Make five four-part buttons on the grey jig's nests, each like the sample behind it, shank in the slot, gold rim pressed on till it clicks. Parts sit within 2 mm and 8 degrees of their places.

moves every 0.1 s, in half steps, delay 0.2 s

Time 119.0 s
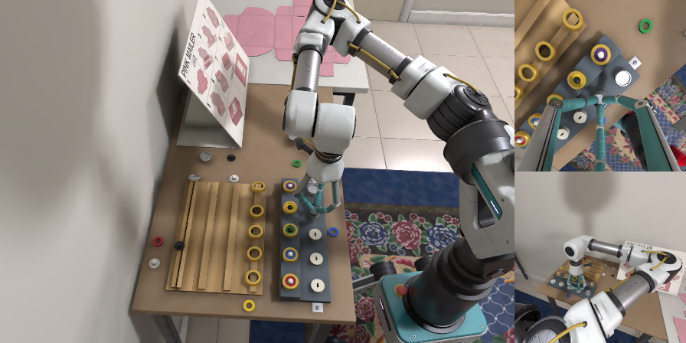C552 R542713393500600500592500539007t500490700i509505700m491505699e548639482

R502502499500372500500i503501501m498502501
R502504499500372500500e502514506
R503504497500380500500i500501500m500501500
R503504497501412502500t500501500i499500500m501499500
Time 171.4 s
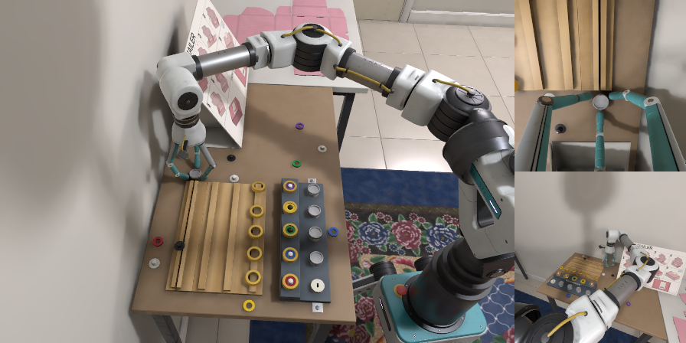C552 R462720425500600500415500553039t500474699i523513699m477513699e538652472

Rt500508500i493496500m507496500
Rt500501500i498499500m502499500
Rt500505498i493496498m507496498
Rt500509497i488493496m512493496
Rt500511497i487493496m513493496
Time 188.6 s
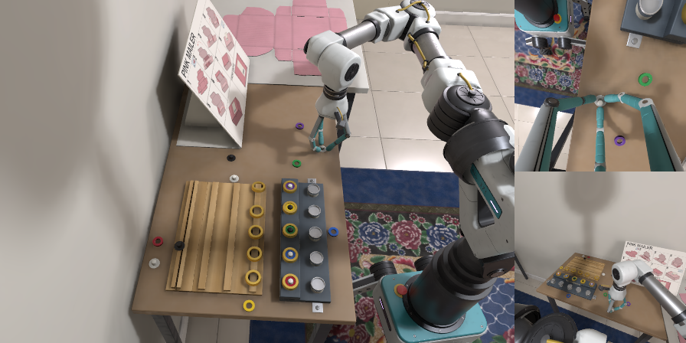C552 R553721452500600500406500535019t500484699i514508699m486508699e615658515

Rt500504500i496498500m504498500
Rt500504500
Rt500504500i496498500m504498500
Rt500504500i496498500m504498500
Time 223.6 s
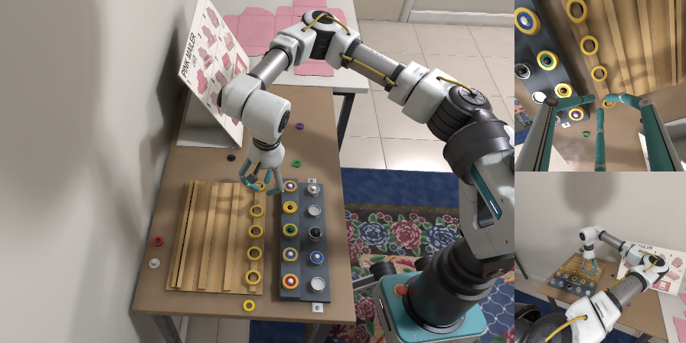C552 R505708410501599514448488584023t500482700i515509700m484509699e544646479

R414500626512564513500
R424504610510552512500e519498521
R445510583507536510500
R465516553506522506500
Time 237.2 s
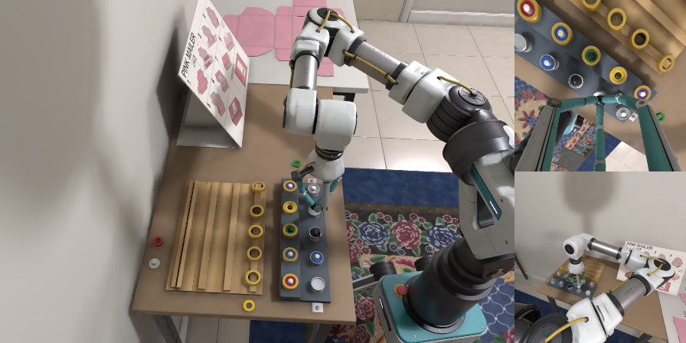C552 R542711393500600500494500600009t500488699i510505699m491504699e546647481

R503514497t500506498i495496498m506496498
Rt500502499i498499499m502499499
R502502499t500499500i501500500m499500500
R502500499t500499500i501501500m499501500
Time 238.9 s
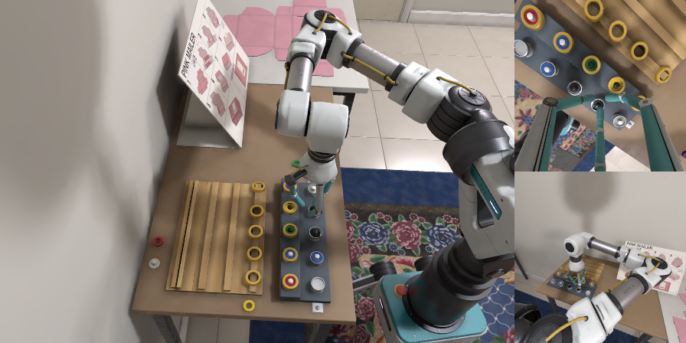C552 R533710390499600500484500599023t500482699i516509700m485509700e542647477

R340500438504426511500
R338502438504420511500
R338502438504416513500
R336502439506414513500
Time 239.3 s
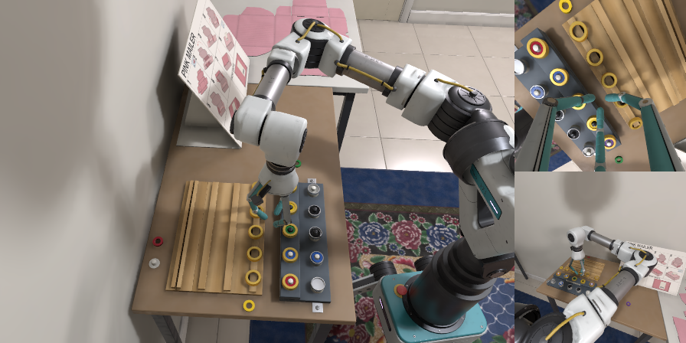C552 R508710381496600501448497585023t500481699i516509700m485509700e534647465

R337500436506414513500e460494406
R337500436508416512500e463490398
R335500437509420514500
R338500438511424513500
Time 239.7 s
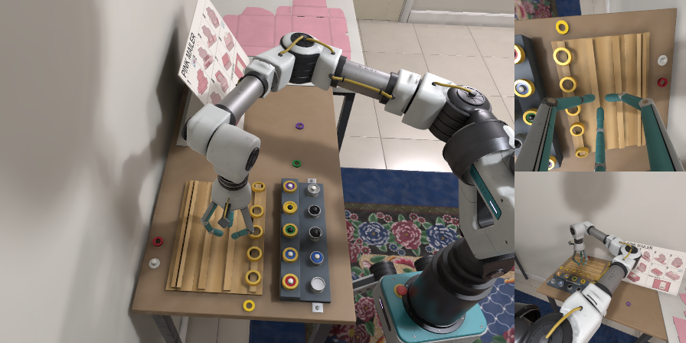C552 R481710371490600501415492553023t500481699i516509700m485509700e528646450

R350500443510434512500
R366502448509446510500
R397506461507462508500
R430508472504474507500
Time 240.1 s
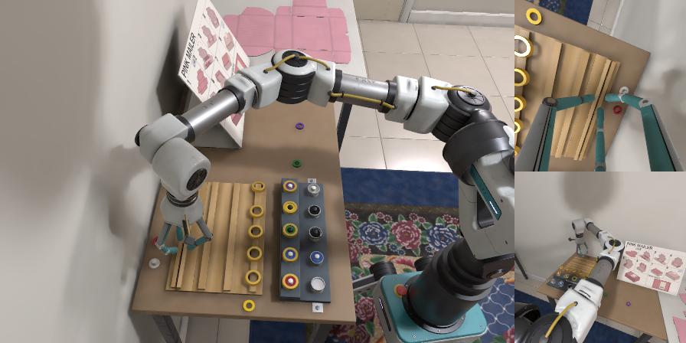C552 R456710362486599501403486517023t500481699i516509700m485509700e523646430

R462508485
hold
hold
hold
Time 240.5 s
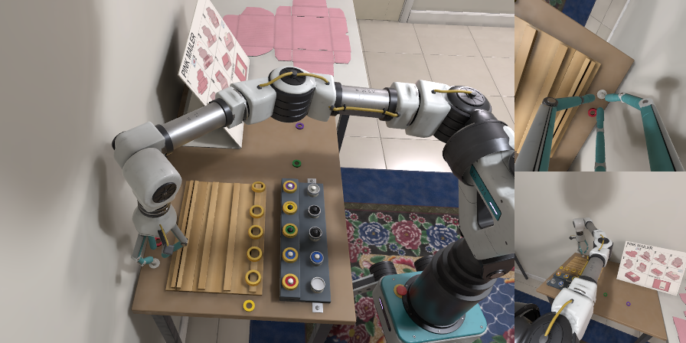C552 R447711359484599501402484506023t500481699i516509700m485509700e522646421

hold
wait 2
R495506497t500505500i496498500m504498500
R489516497
R489536497t500504500i496498500
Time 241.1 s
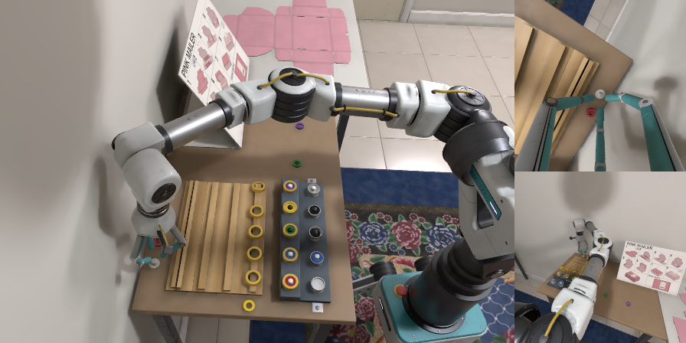C552 R446711358483599501402483506023t500482699i516509700m485509700e522646421

R493548498t500504499i494497498m506496498
R498546501t500501500i499500500m500499500
R500536500m499500500
R502526499i502501501
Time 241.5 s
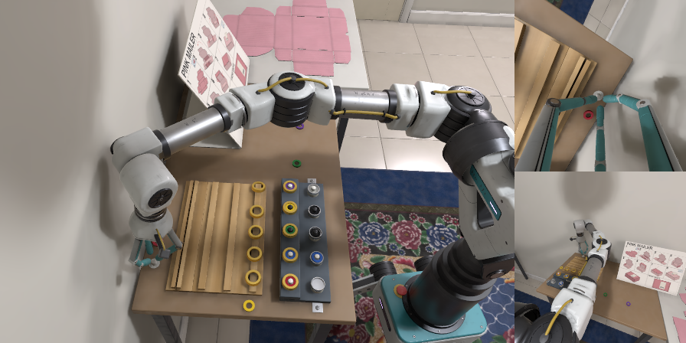C552 R444716358483599501402483506009t500488699i509505699m491505699e522650419

R504518499
R506512500
R511508501
R517504501
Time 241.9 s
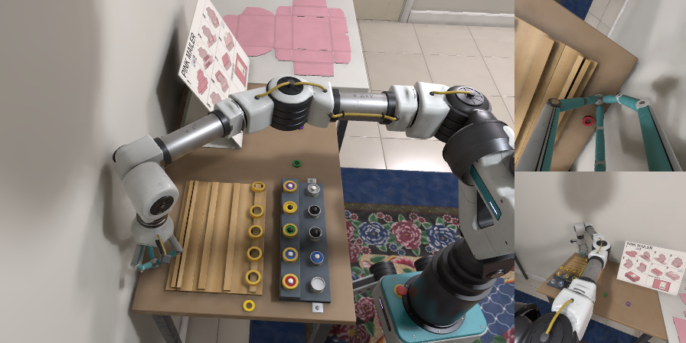C552 R444720358483599501402483506012t500487699i511506699m489506700e522651420

R523502501
R523500501
R521500500
R515496500
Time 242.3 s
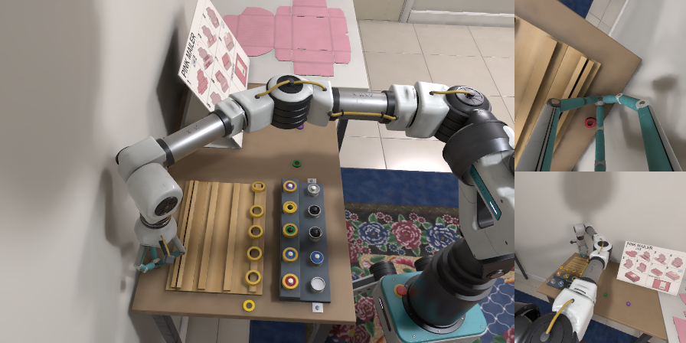C552 R447721359483598501402483506012t500488699i511506700m489506700e522651423

R508490498
R506486498
R504482499t500497500i503501500m498502500
R502474499499504496500t500493500i506503500m495503500
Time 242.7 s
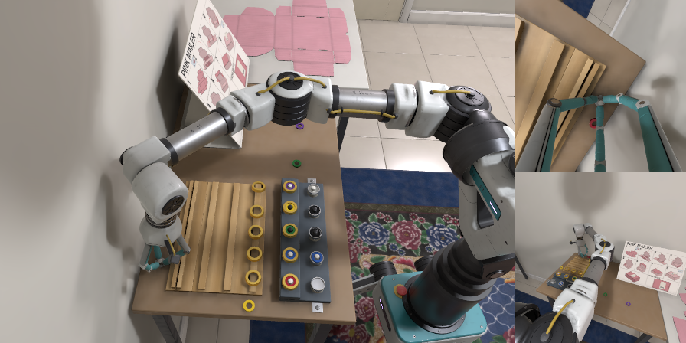C552 R448720359483598501402483506012t500487699i511506700m489506700e522651424

R500468500498508492500m495503500
R499472498497510490500
R501484497498510488500
R501494497499508492500
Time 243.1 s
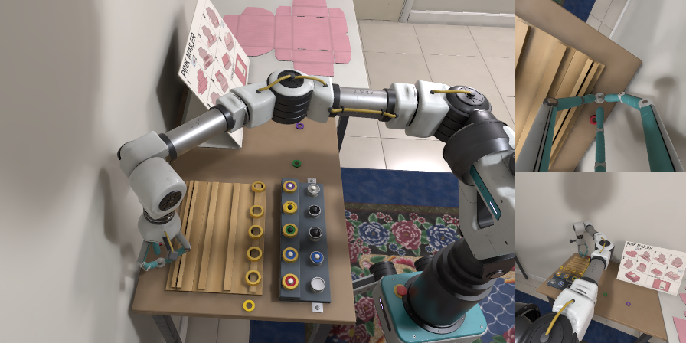C552 R448716359485599501401485508024t500481699i516509700m484509700e522649422

hold
hold
hold
hold
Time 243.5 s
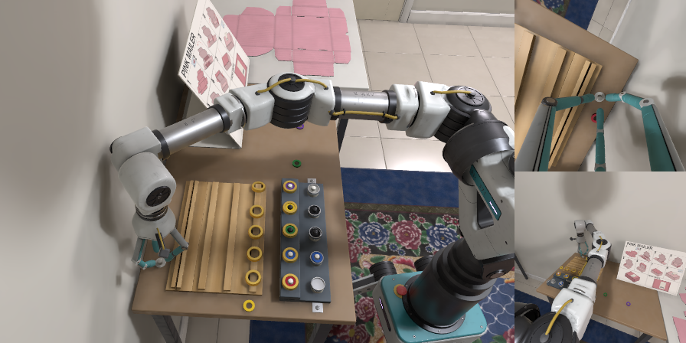C552 R448715358490599500401490512025t500481699i517509700m483510700e522649419

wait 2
R503510501i499500500m501500500
R501520502t500504499i494497498m506496498
R501528504t500502500i498499500m502499500
R501530502t500501500i498499500m502499500
R500526500t500505499i494496498m506497498
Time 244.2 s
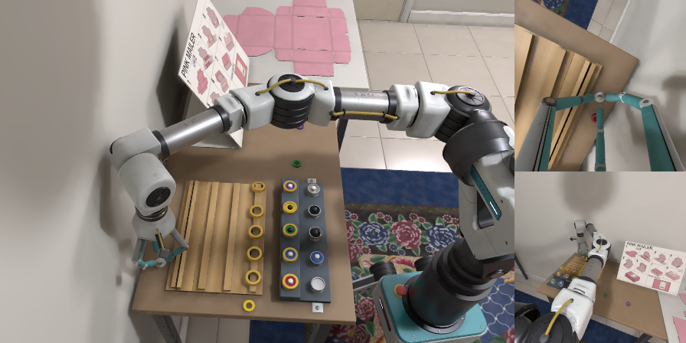C552 R448716359489599501401490513019t500483699i513508699m487508699e522650419

R500522500t500499500i500499500m501500500
R502516499t500503499i496497499m505497499
R502512499t500499501i503502502m496502502
R502508499i502502501
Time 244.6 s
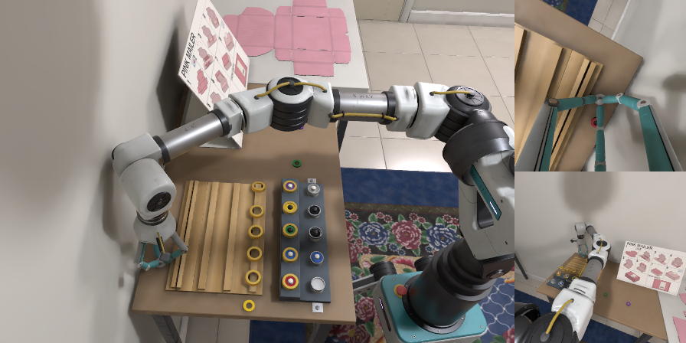C552 R448720359489599501401490513014t500484699i511506698m490506698e522652419

hold
hold
Rt500501501i498499500m503498500
Rt500504501i496498500m505497500
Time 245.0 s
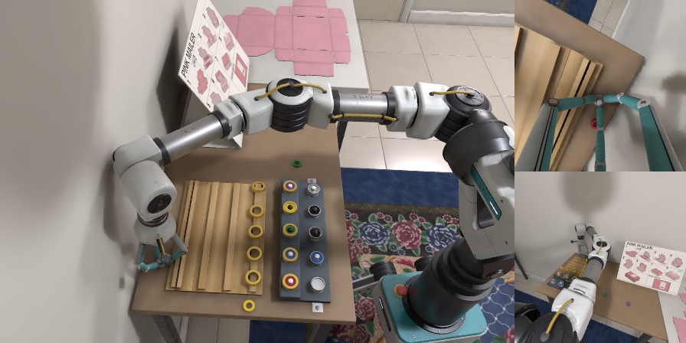C552 R448721359489599500401489513017t500485699i513508699m487508700e522652419

Ri496498500
Rt500505500i496498500m503498500
Rt500503499i495497498m505497498
Rt500507497i491494496m511494495
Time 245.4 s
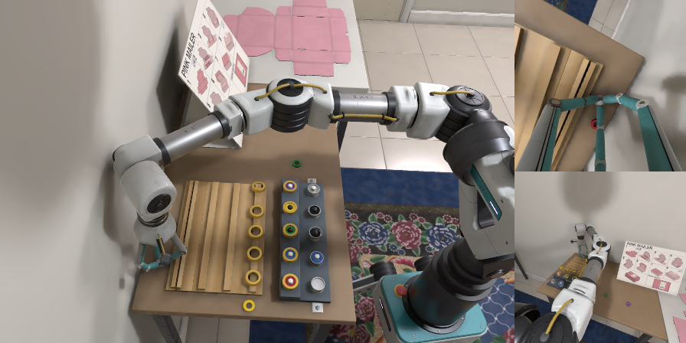C552 R448721359490599500401490513011t500488700i510506700m490506700e522652419

Ri490493496m511493495
Ri491494496m510494496
Rm509494496
hold
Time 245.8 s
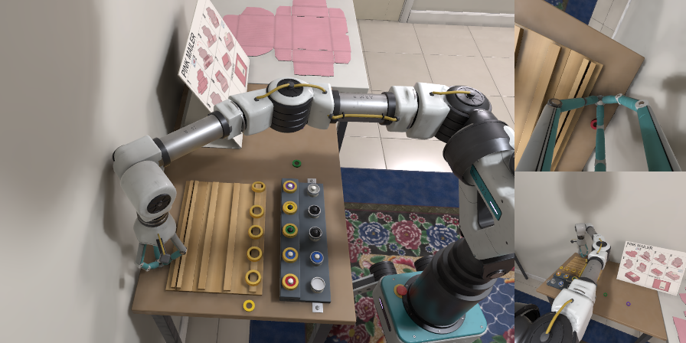C552 R448721359490599500401490513009t500488699i509506699m491505699e522652419

hold
R504500499
R504494499
R506472498
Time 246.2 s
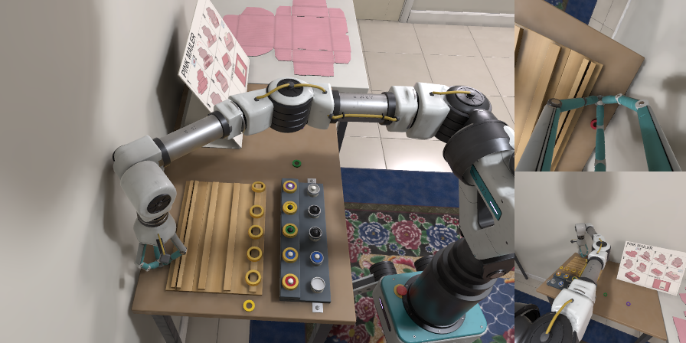C552 R448721359489599500401490513009t500488699i509506699m491505699e522652419

R516450497
R550434492499500498500
R590432486
R627450478501500496500
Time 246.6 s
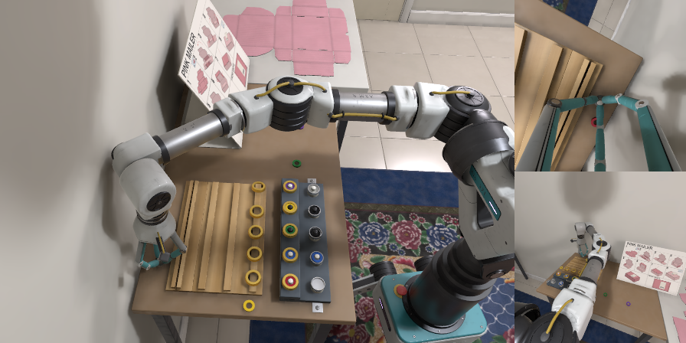C552 R450715359490599500401490513009t500488699i509505699m491505699e522649421

R652470475500500494500
R665486472t500508497i493494497m508495497
R672496473499500492500
R674500472499500492500
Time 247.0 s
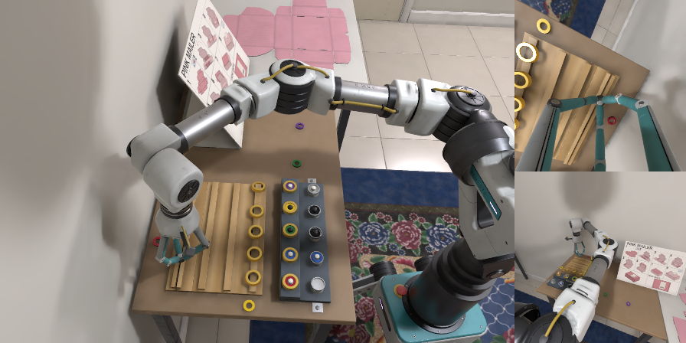C552 R468709355491600500401491513009t500488699i509505699m491505699e523646431

R673502470499500490500
R674502472e502498512
R674502472501500491500
R674502472501500491500
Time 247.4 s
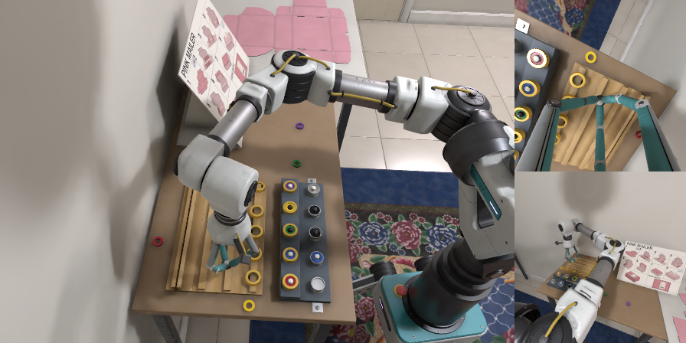C552 R495708351494600500401494513009t500488699i509505699m491505699e524646437

R671502471501500491500
R657502473
R641504476500500494500
R606508483
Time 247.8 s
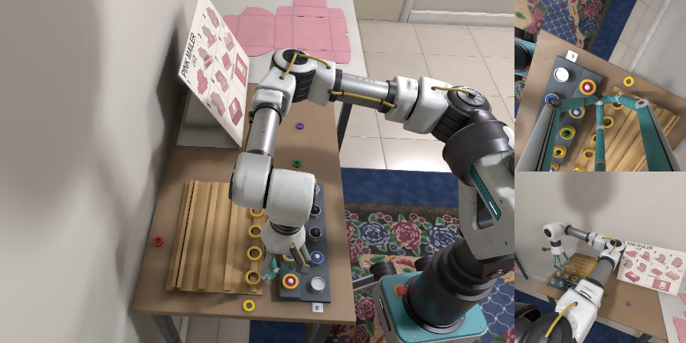C552 R522708347497600500401497513009t500488699i509505699m491505699e524645434

R572514488
R540512494
Rm507494497
hold
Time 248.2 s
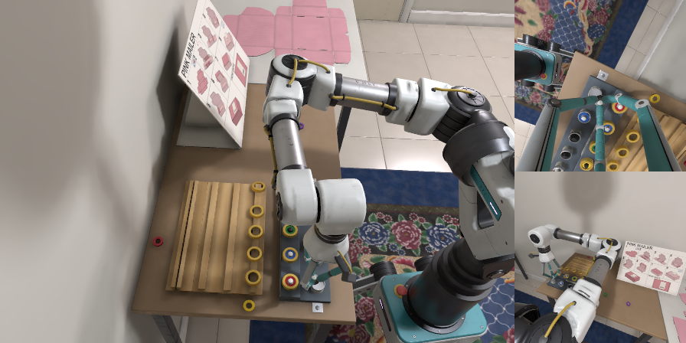C552 R539709344499600500401499513009t500488699i509505699m491505699e523646431

R504502499499500498500
hold
hold
hold
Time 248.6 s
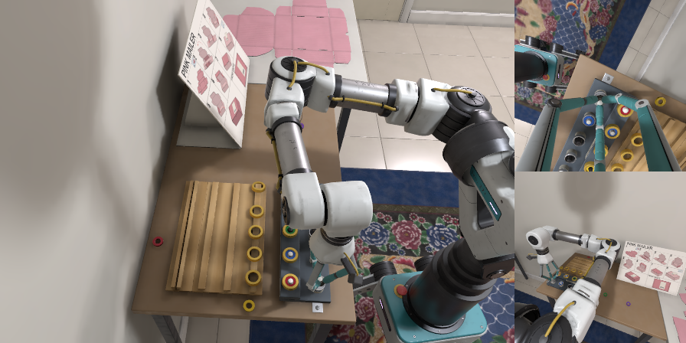C552 R540710344500600500401500513009t500488699i509505699m491504699e523646431

hold
hold
R502504499
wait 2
R501502497
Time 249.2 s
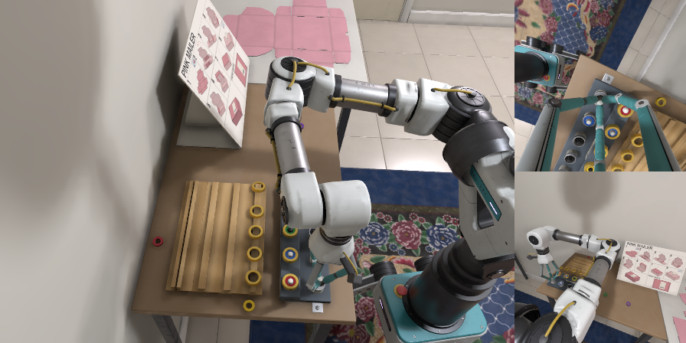C552 R540710344500600500401500513009t500488699i509505699m491504699e523647431

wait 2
R502508499e501496504
R502514499
R502520499
R502520499t500509497i494493497
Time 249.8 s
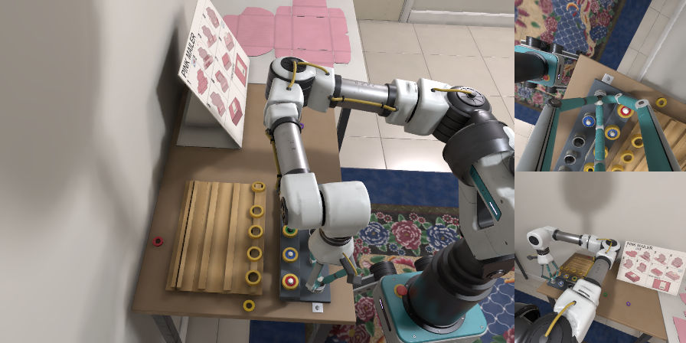C552 R540711344500600500401500513009t500488699i509505699m491504699e523646431

R502518499
R502514499t500507498i495495498m505496498
R502508499t500502499i498499499m502499499
Rt500499500i500501500m499500500
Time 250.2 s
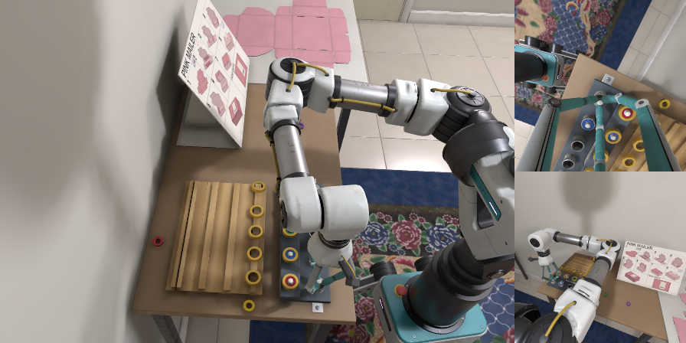C552 R540714344500600500401500513009t500488699i509504699m491504699e523648431

Ri501501500m499501500
Rt500498500i502501500m498501500
Rt500497500i502501500m498501500
Rt500497500
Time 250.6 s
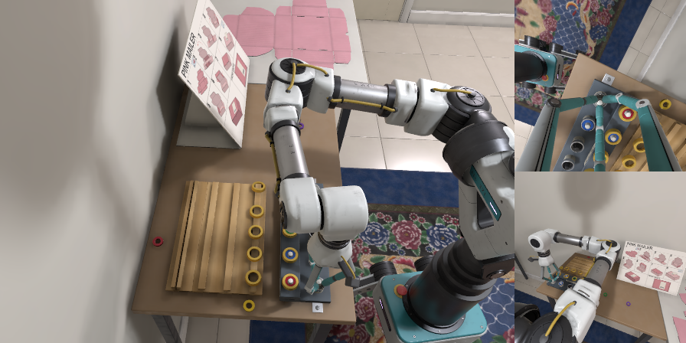C552 R540714344500600500401500513012t500487699i511506699m489505699e523648431

Ri501501500m499501500
Rm498501500
R502500499m498502500
R501496497t500498500i503502500m495503500
R492480496501498502500t500492500i508505500m489507500
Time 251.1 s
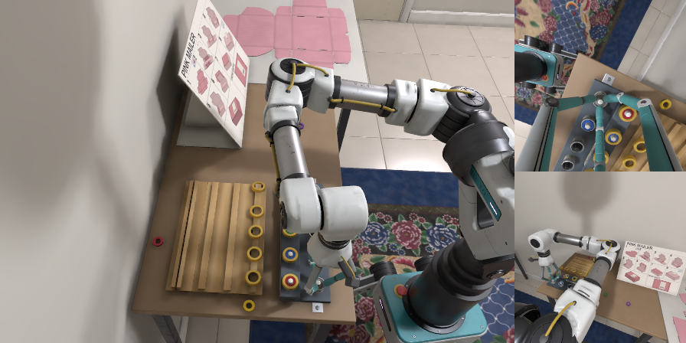C552 R540714344500600500401500513016t500484699i512507699m488506699e523648431

R476466491501492502500i508505500m492506500
R437466480500476500500m496503500
R395476468500460500500
R361490460502444499500
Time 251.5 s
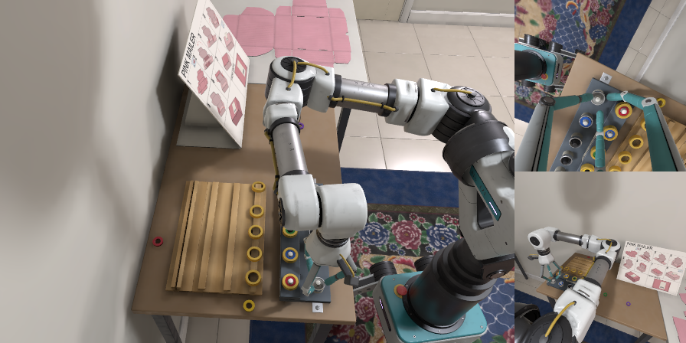C552 R536710343500600500400500508035t500476699i520512699m478513699e523646431

R348500456500434500500
R352512457501436502500
R371524464501444502500
R408534475501460502500
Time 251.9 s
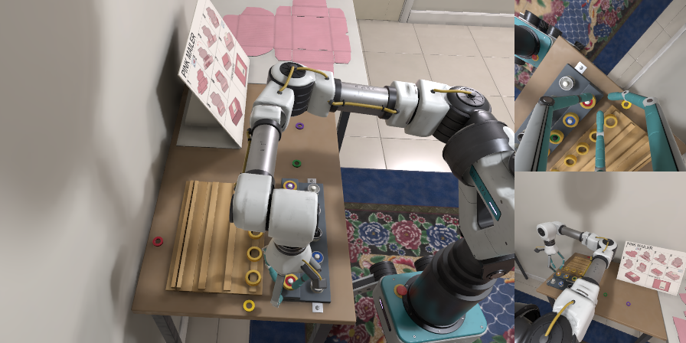C552 R513709337501600500403501476036t500476699i521512699m479512699e522647424

R447540485499476503500
R477532493499488503500
hold
hold
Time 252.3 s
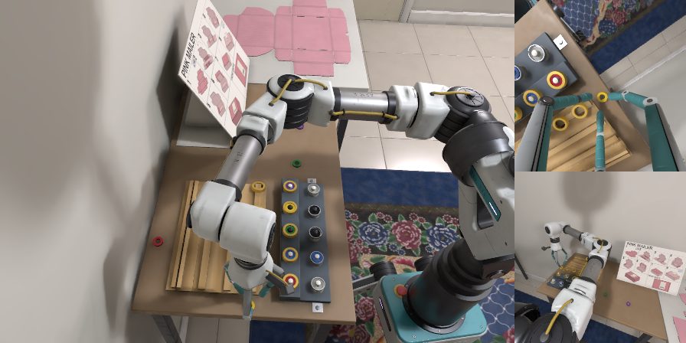C552 R502714334501600500409501460036t500476699i521512699m479512699e522651420

hold
hold
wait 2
R504512499501496502500t500501500i499499500m501500500
R504524499501492502500t500506498i493496498m507496498
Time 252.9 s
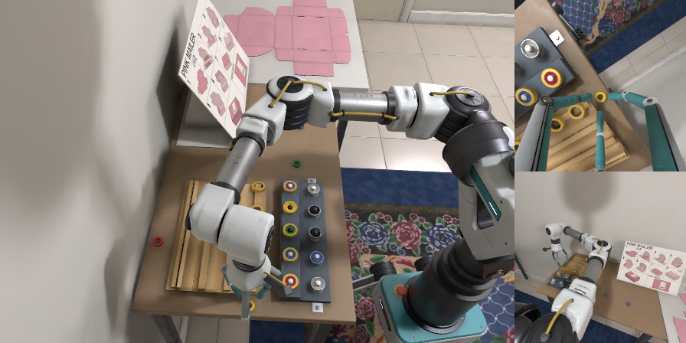C552 R501715334500600500409500459036t500476699i521512699m479512699e522651420

R504532499t500501500i499499500m501499500
R501534497t500505499i493496499m506496499
R501528497500498500500t500497502i503502502m497502502
R501520497t500497501i503502501
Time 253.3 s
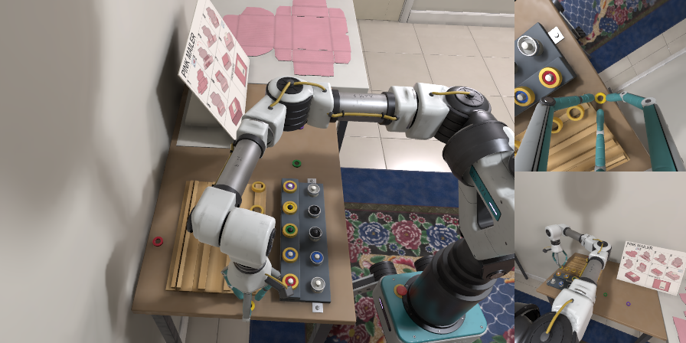C552 R501718334500600500410500456028t500479699i517510698m482510698e522653420

R502512499
Rt500499500
hold
Rt500506500i495497500m505497500
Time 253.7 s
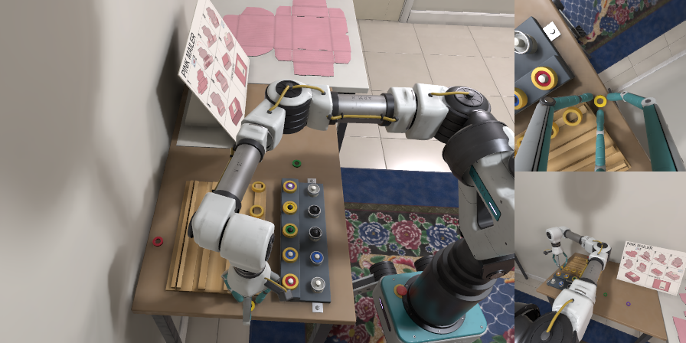C552 R501721333500600500410500456033t500477700i520511699m480512700e522654420

Rt500511500i491495500m509494500
Rt500507498i491495497m509494497
Rt500512496i484491494m516490494
Rt500505498i492495497m508495497
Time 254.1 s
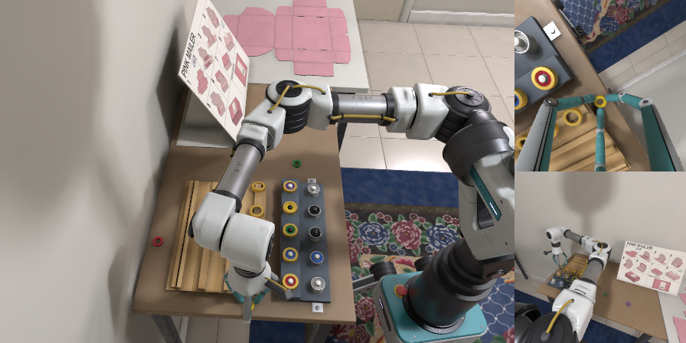C552 R501721334500600500410500456020t500484700i514508699m486508700e522654420

hold
Rt500503499i494497498m506497498
Rt500504499i493497498m507496498
Rt500505498i491496497m508495497
Rt500506498i490495496m510494496
Rt500507498i489494496m511494496
R501504497t500509497i487493495m513493495
R501500497t500510497i486493495m514492495
R504486499t500511496i484492494m515491494
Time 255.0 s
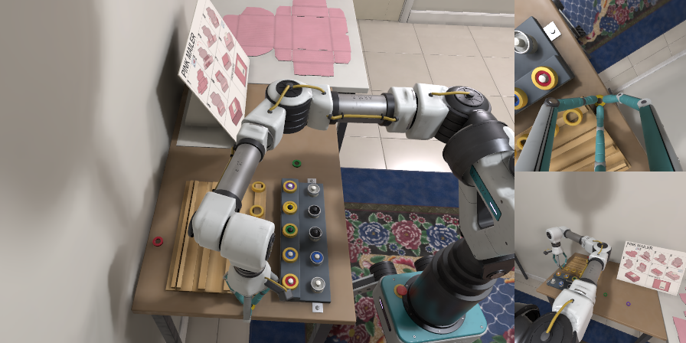C552 R501721334500600500410500456012t500487698i511506698m490506698e522654420

R504466501t500512496i483491493m517490493
R516446518t500513495i482490492m518489492e504466518
R535432545t500514495i480489491m519489491
R557438579
R573456605
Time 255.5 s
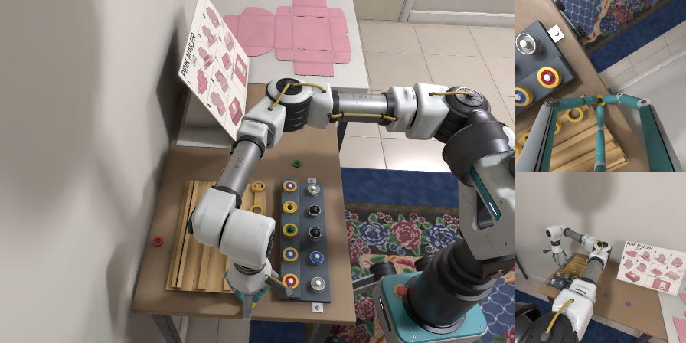C552 R502716335500600500410500456012t500487698i511506698m490506698e522650423

R585476622
R589490629
R592496632
R592500632
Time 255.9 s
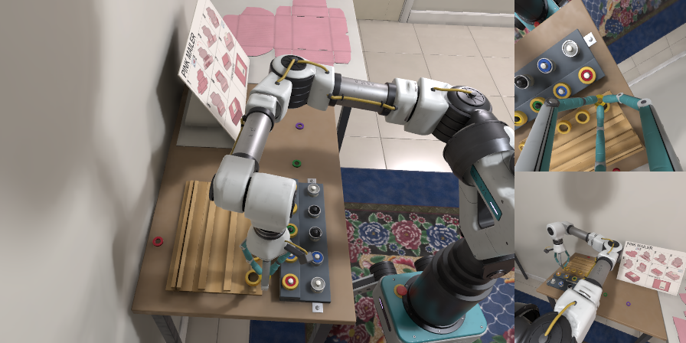C552 R513708351499600500410499456012t500487698i511506698m490506698e525648442

R594502632e555506632
R592502630e563504631
R588502623e569504625
R579502611
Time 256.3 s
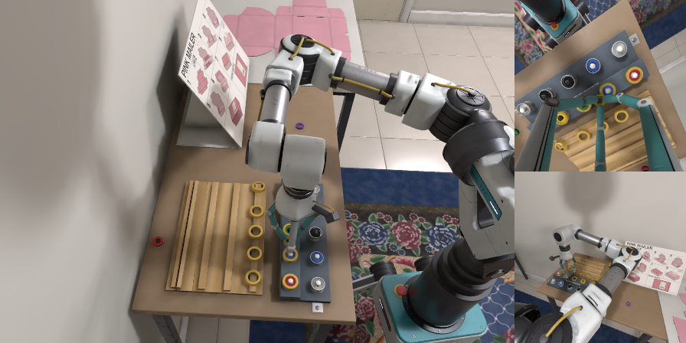C552 R527708372499600499410499456012t500487698i511506698m490506698e533649463

R566504588
R550508564
R531508538
hold
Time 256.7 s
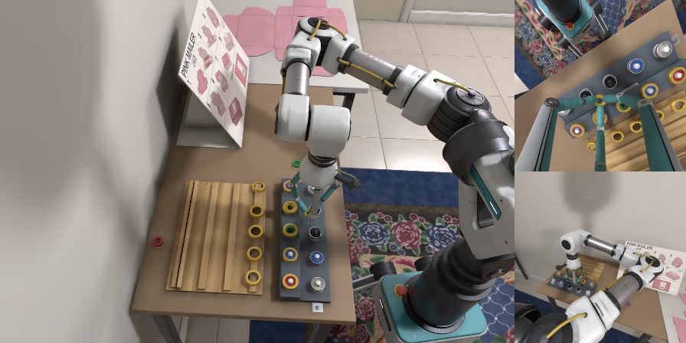C552 R539708390499600499410499456012t500487698i511506698m490506698e543650478

R508504506
hold
hold
hold
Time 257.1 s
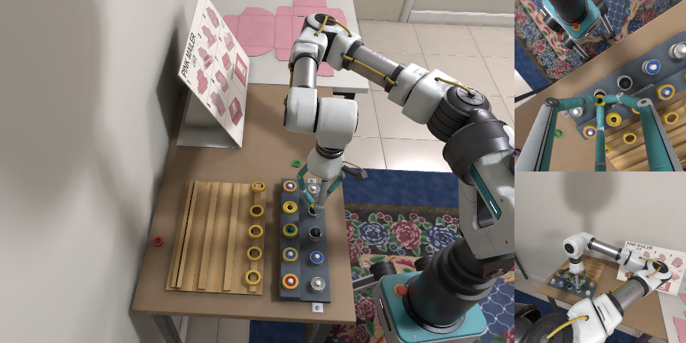C552 R542709393500600500410500456012t500487698i511506698m490506698e545650481

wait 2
R499508498
R499514498
R499520498
R499520498
R501518497
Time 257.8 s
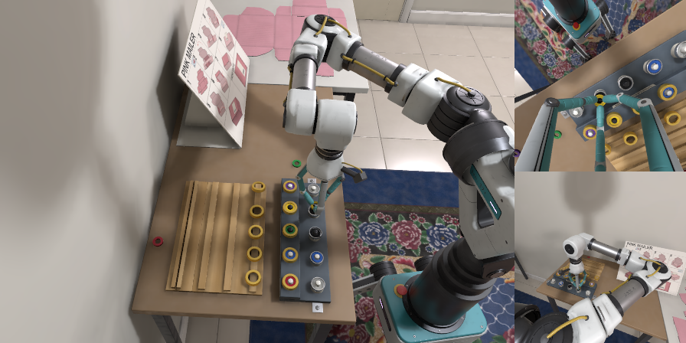C552 R542711393500600500410500456012t500487698i511506698m490506698e545651481

R502516499
R502512499
R502510499
Rt500509497i486493494m513492494
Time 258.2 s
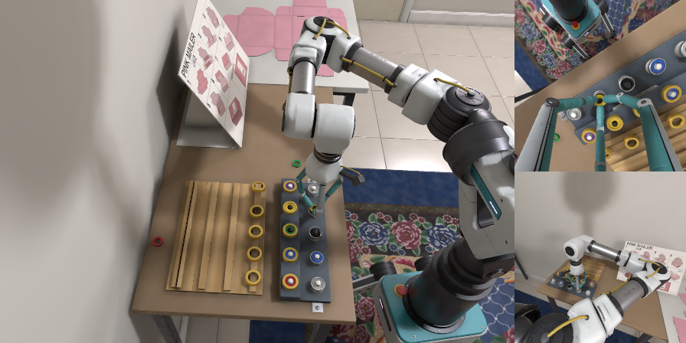C552 R541713393500600500410500456012t500487698i511506698m490506698e545652481

R502502499t500499500i497499499m501499499
Rt500493502i505504502m493503502
R502496499t500492502i507505502m492504502
R503478497t500493502
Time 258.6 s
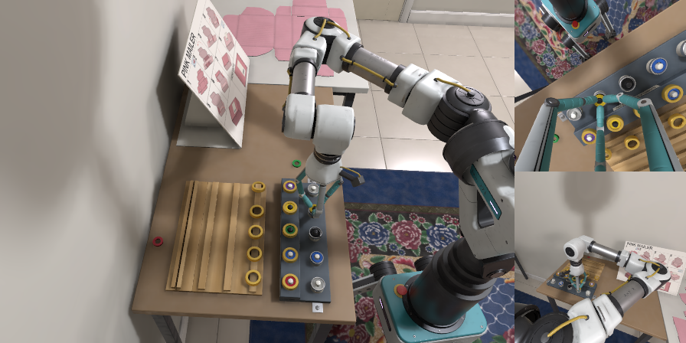C552 R541714394500600500410500456014t500485698i511506698m489506698e545653481

R503458497t500498500
R503456497
R501464497
R502480499
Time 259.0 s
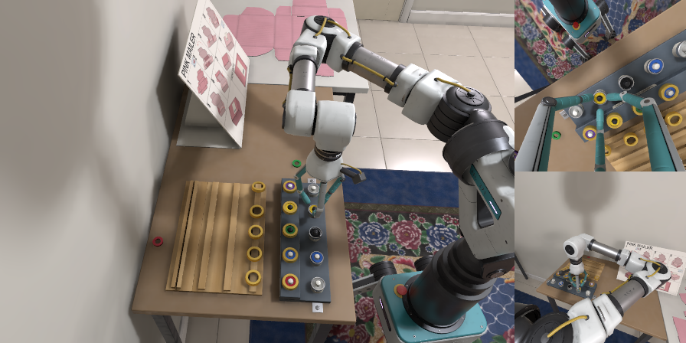C552 R541709393500600500410500456028t500479699i518510700m482510700e545651481

hold
hold
hold
hold
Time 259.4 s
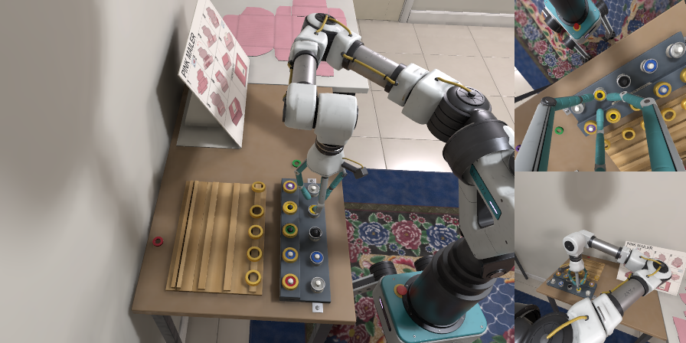C552 R541706394500600500410500456028t500479699i518510700m482510700e545650480

R500496513t500497500i502501500m497502500e517496520
R495492531t500496500i503502500e533496538
R490494566500502500500e562502564
R484496595500504500500e588510585
R480500622e611520599
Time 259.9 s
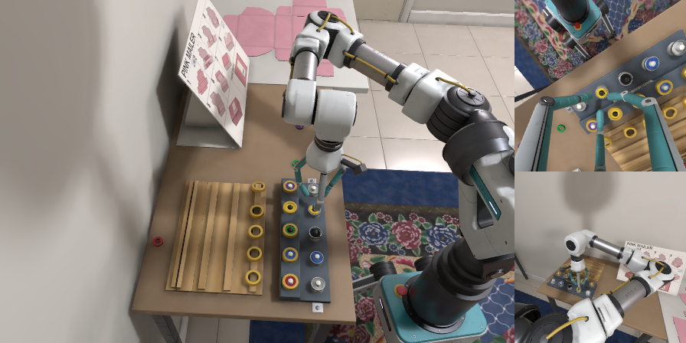C552 R540705398500600500410500456035t500476699i521512700m479512700e548649484

R477502638500506500500e629520602
R476506642500506500500
R477514639502506499500
R483530619502506499500
